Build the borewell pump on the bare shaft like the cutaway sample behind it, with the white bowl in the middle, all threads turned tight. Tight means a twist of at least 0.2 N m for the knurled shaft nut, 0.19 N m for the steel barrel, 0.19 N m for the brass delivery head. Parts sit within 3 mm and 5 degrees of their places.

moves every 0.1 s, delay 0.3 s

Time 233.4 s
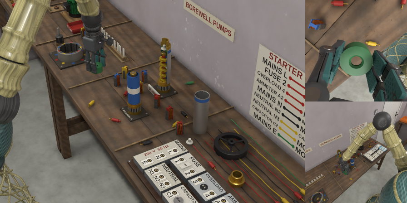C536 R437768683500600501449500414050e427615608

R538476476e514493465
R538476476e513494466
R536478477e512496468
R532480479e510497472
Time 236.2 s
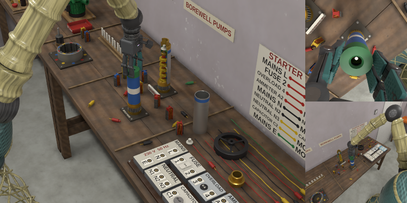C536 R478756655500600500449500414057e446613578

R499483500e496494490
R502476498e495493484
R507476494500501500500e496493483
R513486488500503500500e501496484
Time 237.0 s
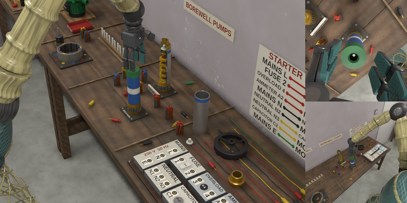C536 R480747653500600500448500415062e444610570

R535517467500509499500e515509487
R535516468500509499500
R535517467500510500500
R535518468500510500500
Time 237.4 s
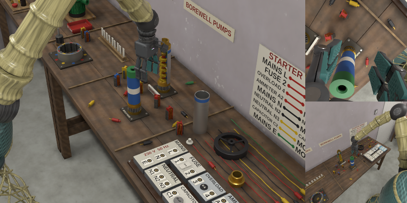C536 R495752640499600500438500422062e451613564

R535520468499509499500e517513491
R533522469499509499500e518515491
R532524470500509499500e519516493
R531526471500509499500e519518494
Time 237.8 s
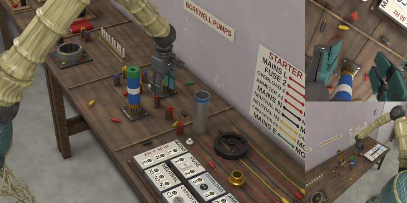C536 R510760625499600501427500432062e458618559

R531528472500509499500e520520495
R528531474500508500500e521522497
R524534477500507499500e521524500
R517536484499505499500e519524503
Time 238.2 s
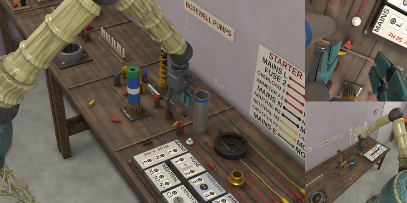C536 R525771612500600500418500442062e467625554

R510535490e517523507
R505529496
R501521499
R499512500
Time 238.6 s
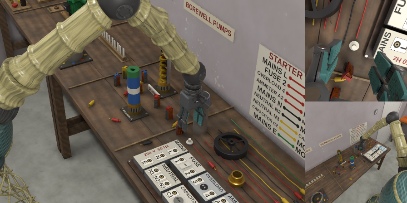C536 R535786602499600500413500451062e476636553

hold
hold
hold
hold
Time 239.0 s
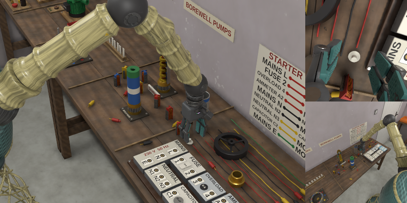C536 R537796600500600500413500451062e480642556

R500509501500500500468
R499518502
R499520501
R500515501
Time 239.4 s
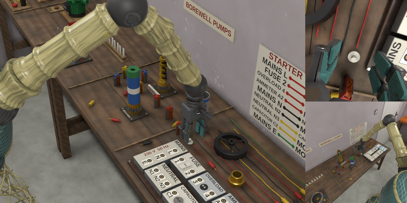C536 R537796600500600500413500451062e480642556

R499507500
R499502500
hold
hold
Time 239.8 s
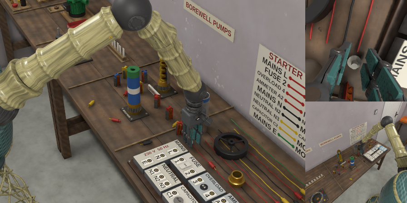C536 R537804601500600499413500451030e483647560

R500499500501500500470
hold
R499499500500500500500
hold
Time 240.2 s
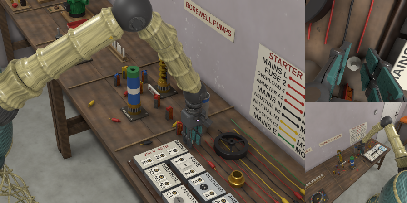C536 R537804601500600500413500451030e483647560

hold
hold
R500493500
R500482501e494489493
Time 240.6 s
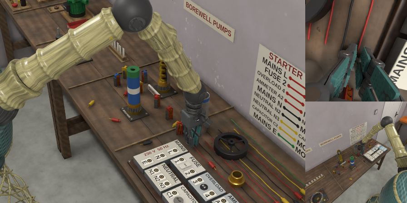C536 R537804601500600500413500451010e483647559

R499469501500499500500e490482488
R499461500500498500500e486478486
R496458504500494500500e484476486
R492458509499490500500e483477487
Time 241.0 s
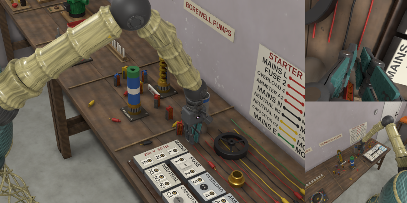C536 R537799601500600500413500451010e482645558

R485461516499488500500
R476466524500486501500
R470470530500484501500
R468473532500482500500e485483503
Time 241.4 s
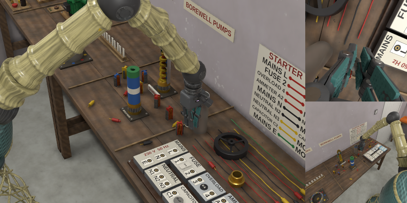C536 R534781603501600500419501442010e475635552

R468475532500482500500e487486502
R468475532500482501500e487488502
R468475532500482501500e487489502
R468475532500482501500e488489502
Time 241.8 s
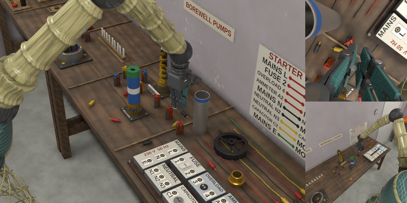C536 R522768616501600500436501423010e467626552

R467474532500482501500e489490503
R467474532500483500500e490491503
R467475532501483500500
R467475532500483501500
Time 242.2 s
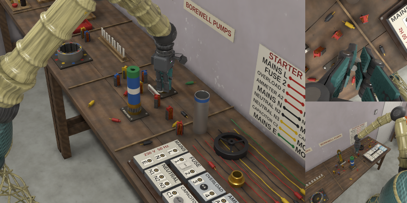C536 R508757630500600500459500409010e461620554

R469476531500485501500
R471478528500488501500e493495506
R474485524501490501500
R479496520501493500500
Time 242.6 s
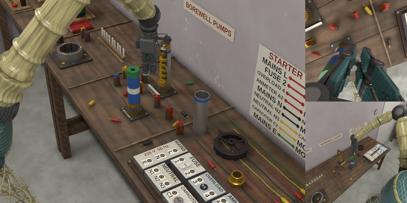C536 R495747643500600500481500402010e456616557

R485506514500496500500
R493512507
R498511502
hold
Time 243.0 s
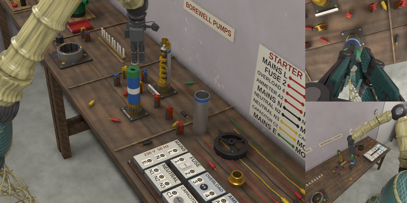C536 R484741653500600500497500400010e453614561

hold
hold
hold
R500505500501499500500
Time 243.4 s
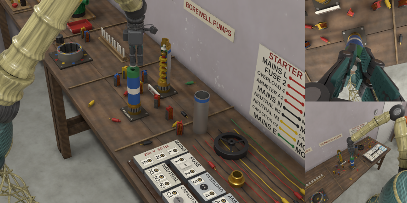C536 R482745655500600500498500400010e453615565

R499510499e507505499
R499512500501500500500e506505501
R499510500
R499506500
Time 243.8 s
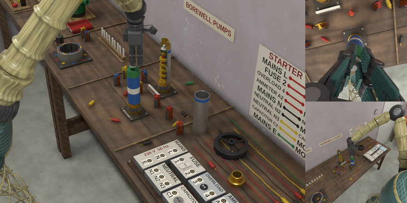C536 R482746655500600500499500400010e454615565

hold
hold
R500501500500500500540
R500501500500500500540
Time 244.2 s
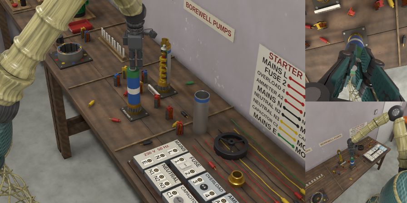C536 R482750655500600501499501400010e455617565

R500501500500500500540
R500500500500500500540
R499499500500500500523
hold
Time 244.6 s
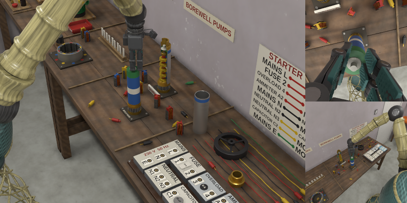C536 R482750655500600501499501400039e455617565

hold
R500500500
R500494500
R500484500
R502478499500498500500
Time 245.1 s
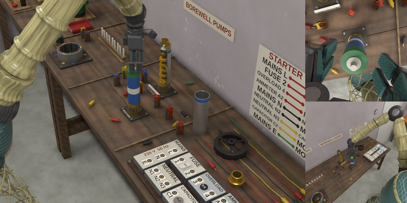C536 R482750655500600501499501400074e455617565

R506480497500495500500
R510488496500492500500
R513496495500490500500e512507487
R515500494500488500500e515511486
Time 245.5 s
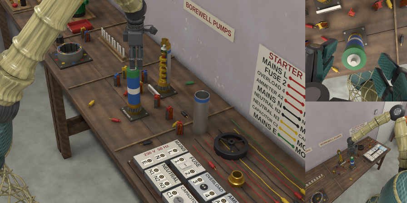C536 R482746655500600501499501400074e454615563

R517503492500486500500e516513486
R519504491500484499500e517514486
R520504492500482499500
R519504492500482500500
